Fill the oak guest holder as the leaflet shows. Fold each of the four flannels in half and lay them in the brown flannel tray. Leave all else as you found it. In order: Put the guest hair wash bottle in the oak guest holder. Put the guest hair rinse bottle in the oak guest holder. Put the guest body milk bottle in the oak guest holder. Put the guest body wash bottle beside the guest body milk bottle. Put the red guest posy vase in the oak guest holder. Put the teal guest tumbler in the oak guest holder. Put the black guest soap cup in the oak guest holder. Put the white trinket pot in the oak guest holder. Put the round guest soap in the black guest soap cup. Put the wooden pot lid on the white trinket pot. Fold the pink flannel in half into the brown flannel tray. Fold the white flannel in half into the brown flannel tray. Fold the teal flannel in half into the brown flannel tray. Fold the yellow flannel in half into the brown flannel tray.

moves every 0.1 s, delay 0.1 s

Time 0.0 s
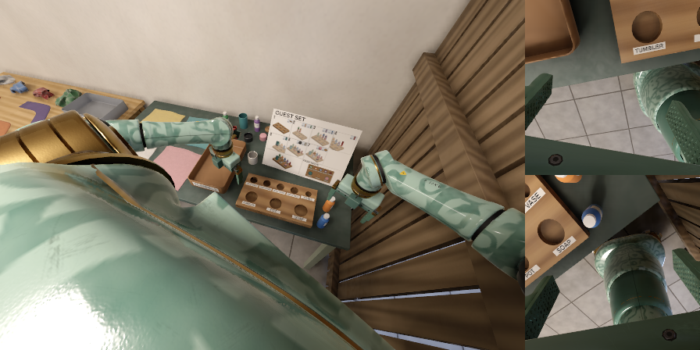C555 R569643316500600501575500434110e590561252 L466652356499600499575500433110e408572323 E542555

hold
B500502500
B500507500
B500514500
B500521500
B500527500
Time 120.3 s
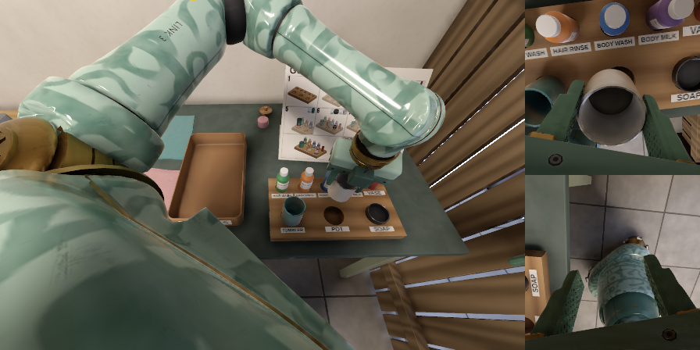C555 R611587257500600499535499406059e622529186 L547595306503599514595501469053e486521339 E542555

L504521495
L501526499
L501529499
L501529498
L500527499e504523499
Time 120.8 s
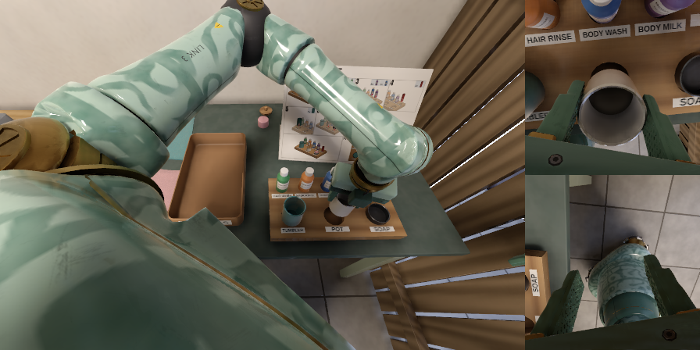C555 R611587257500600499535499406059e622529186 L550608303504599513596500470053e493529337 E542555

L499521500
L499514499
L500507499
hold
hold
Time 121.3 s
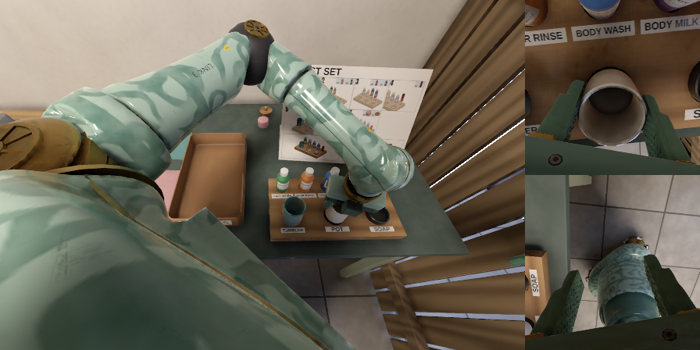C555 R611588257500600499535499406059e622529186 L550617303504599513595500470053e494537337 E542555

hold
L499500500
L499501499
L499503499
L499504500
L499504500
L500504500
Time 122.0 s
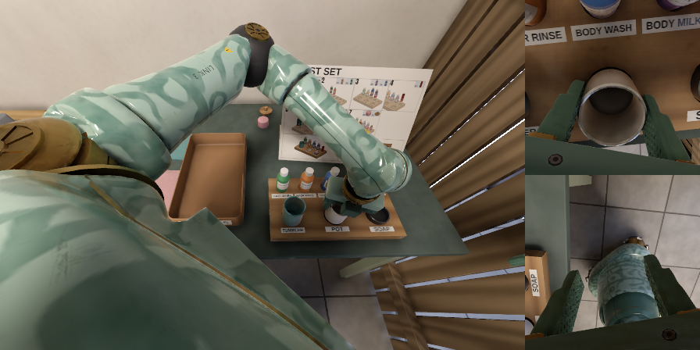C555 R611588257500600499535499406059e622529186 L550618303504599513595500470053e494538337 E542555

L500505500
L500505500
L499505499
L499505499
L499505500
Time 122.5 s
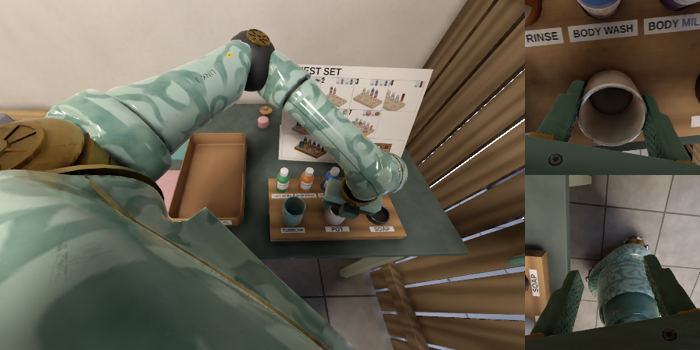C555 R611588257500600499535499406059e622529186 L550621303504599513595500470053e494540337 E542555

L500504500
hold
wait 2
L499500500500500500519
hold
hold
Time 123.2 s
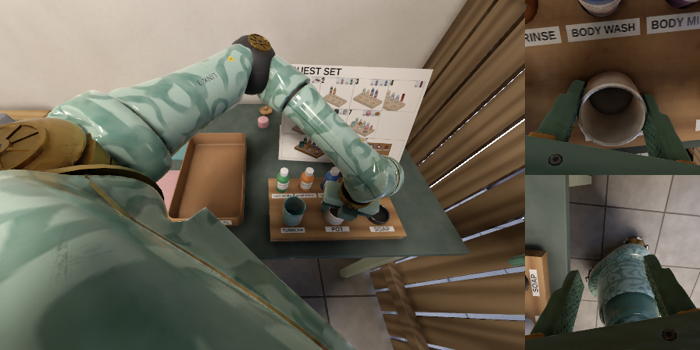C555 R611588257500600499535499406059e622529186 L550623303504599513595500470053e494541337 E542555

L500499499
hold
hold
hold
hold
L499490499
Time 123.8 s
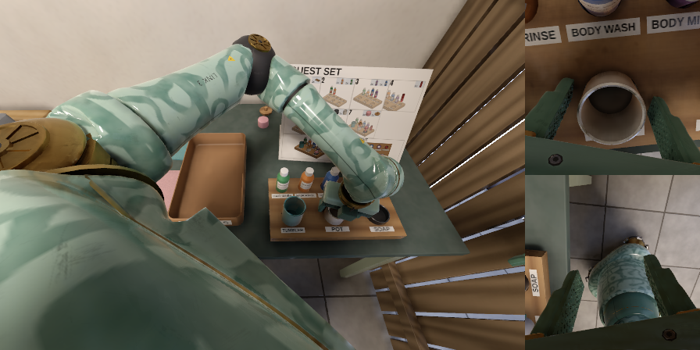C555 R611588257500600499535499406059e622529186 L550623303504599513595500470072e494541337 E542555

L499479499
L499466498500501500500
L499459498
L498460498501501500500
L497466499501501500500
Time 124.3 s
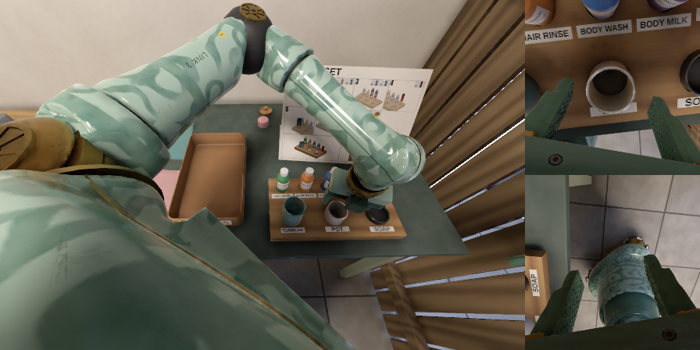C555 R611588257500600499535499406059e622529186 L549610303504599513595500469072e493532337 E542555

L492474504501503500500
L485482511501506500500
L475487520501509500500
L467488527502511499500e455500518
L462490531503513499500e445504519
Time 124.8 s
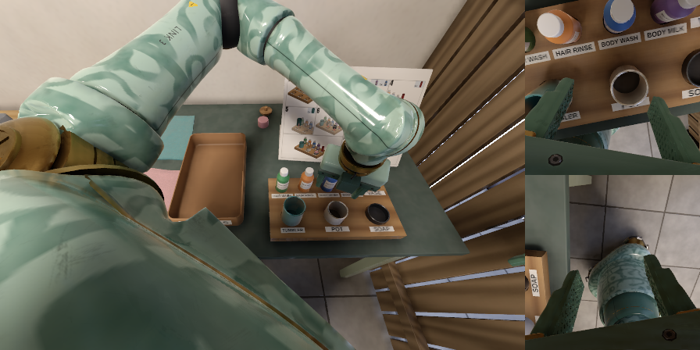C555 R611588257500600499535499406059e622529186 L541597308507599515591500459072e484523341 E542555

L460493533503514499497
L461495533503513499500
L461496533503512499500
L461498530502511500500
L460500528502510500500
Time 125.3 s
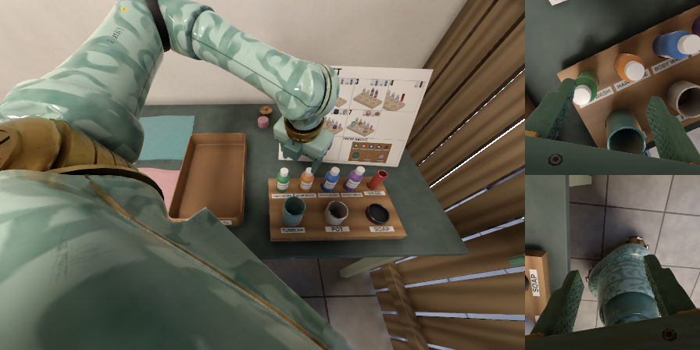C555 R611588257500600499535499406059e622529186 L521594325514598517579499439069e453527348 E542555

L458501528502510499500
L457501528502509499500
L456502527502509499497
L457502527502509499500
L462502528502509499500
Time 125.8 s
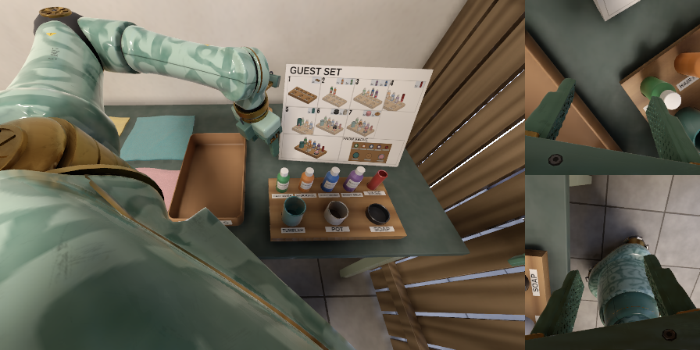C555 R611588257500600499535499406059e622529186 L501594339519597517568500427069e420534340 E542555

L467503530502508499500
L475503531502508499500
L483503533502509499496
L492504536502509498500
L498505539501509498500
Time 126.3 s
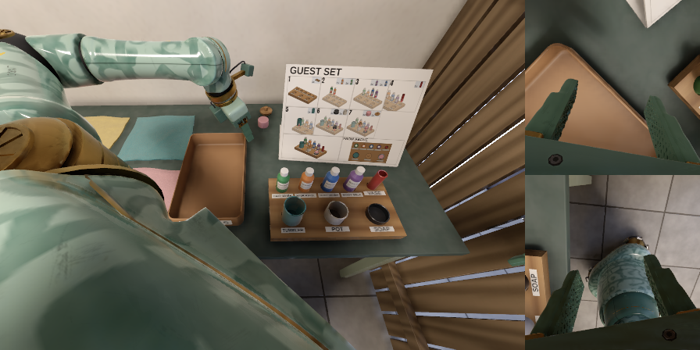C555 R611588257500600499535499406059e622529186 L485596357525596516554500416065e402537329 E542555

L500506543501510499500
L501508547502510499500
L502510549502509498500
L502511548501509498500
L502512545501508498500
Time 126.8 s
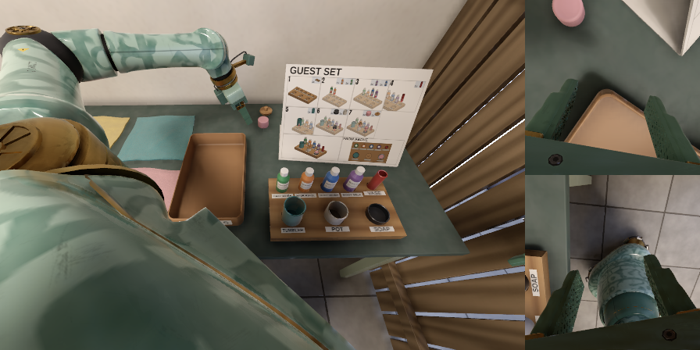C555 R611588257500600499535499406059e622529186 L485601381530595512539499408065e408537333 E542555

L503513541501507499500e525500515
L506514534502505500500e527500515
L510516528501504500500
L517520523501503500500
L523522521501502500500
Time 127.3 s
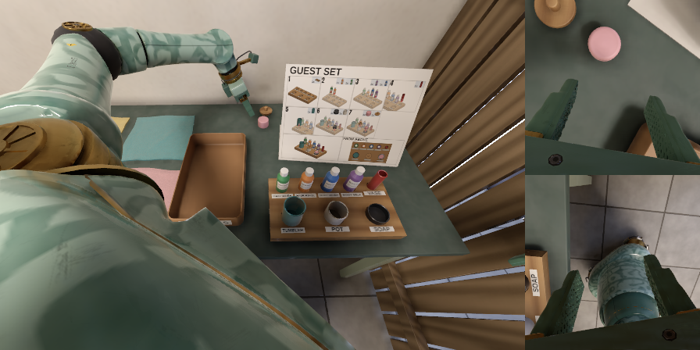C555 R611588257500600499535499406059e622529186 L487609400533594509529499404065e421538341 E542555

L524519516
L520514510500501500500
L511508504
hold
hold
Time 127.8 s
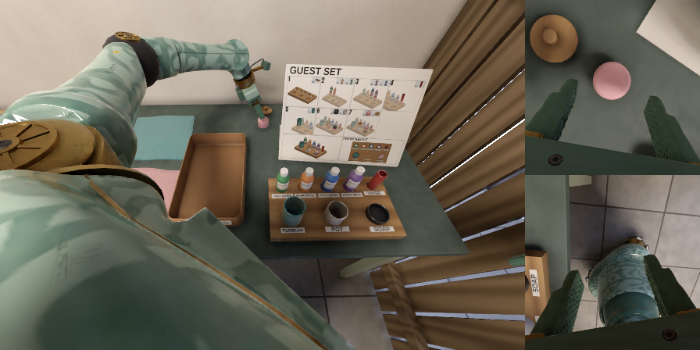C555 R611588257500600499535499406059e622529186 L496616406533594509527500404065e436543346 E542555

L501499499
hold
hold
hold
L500499500
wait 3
L501503500500500500497
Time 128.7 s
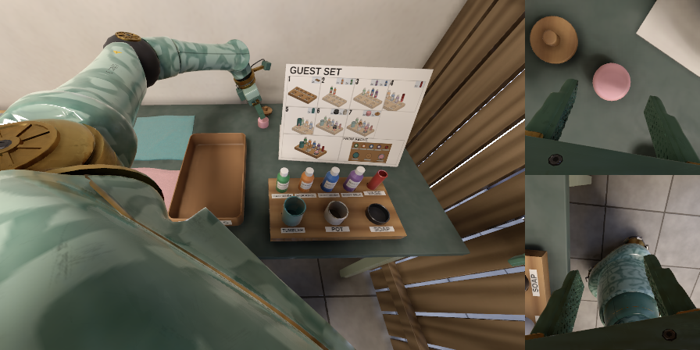C555 R611588257500600499535499406059e622529186 L496616406533594509527500404065e436543346 E542555

L503508500
L505513501
L505516502
L506518502
L506518501
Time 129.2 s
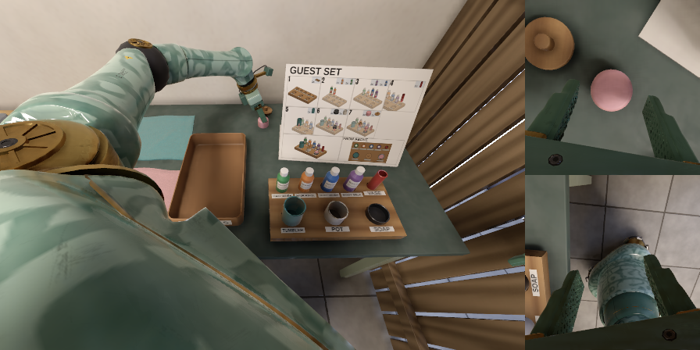C555 R611588257500600499535499406059e622529186 L499622407533594509527500404062e440546346 E542555

L505514501500500500497
L503509501
L501505500
L500501500
hold
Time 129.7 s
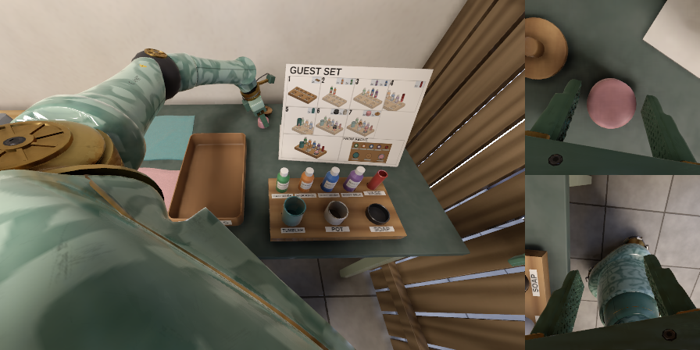C555 R611588257500600499535499406059e622529186 L501628407533594509527500404059e444550346 E542555

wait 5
L499499499
hold
hold
hold
L500500500500500500497
hold
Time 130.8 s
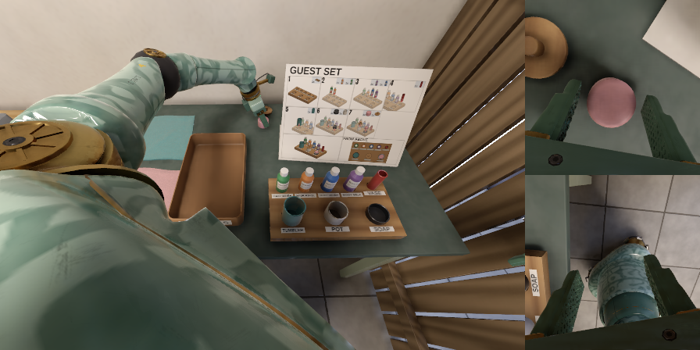C555 R611588257500600499535499406059e622529186 L500628407533594509527500404059e444550346 E542555

L500499500500500500497
hold
L499499500501500500497
hold
L500500499500500500497
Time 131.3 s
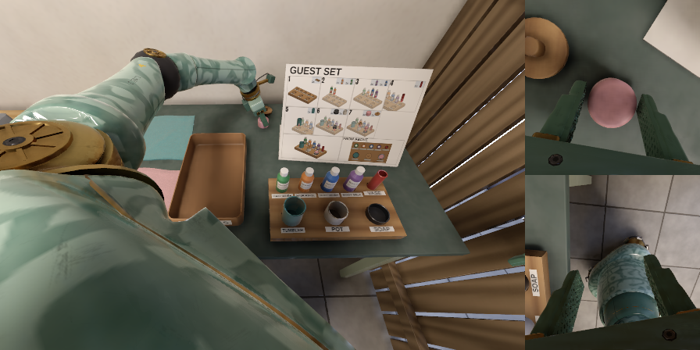C555 R611588257500600499535499406059e622529186 L500628407533594510527501404050e444550346 E542555

hold
L500499500500500500497
L499499500
L499499500500500500497
hold
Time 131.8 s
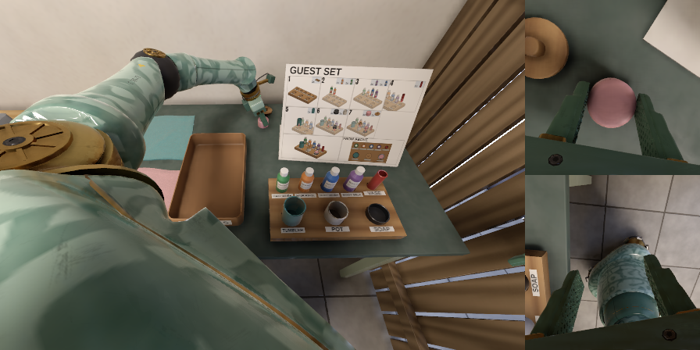C555 R611588257500600499535499406059e622529186 L500628407533594510527500404044e444550346 E542555

L500500499500500500497
hold
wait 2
L497491499
L493482497
L488472496e480480499
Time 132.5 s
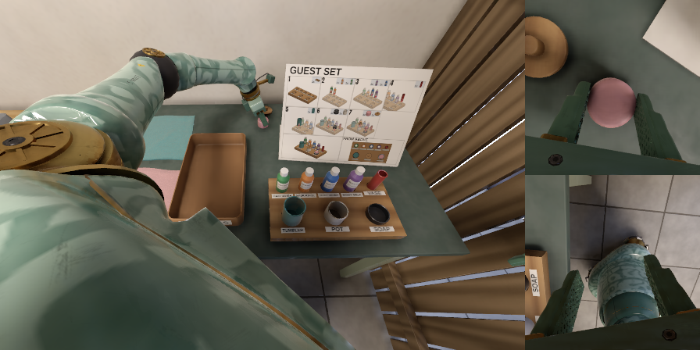C555 R611588257500600499535499406059e622529186 L500627407533594509527500404043e443549346 E542555

L484468493
L482468489499498500500
L481472483499497500500
L480475474500495500500
L478477466500493500500
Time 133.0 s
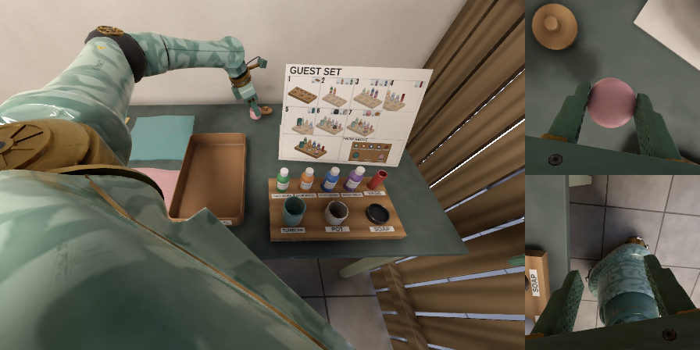C555 R611588257500600499535499406059e622529186 L493613403533594510529500404043e429540344 E542555

L480478459499492500500
L484479457499491499500
L491482457500490500500
L498484456500490500500
L504485456499491500500
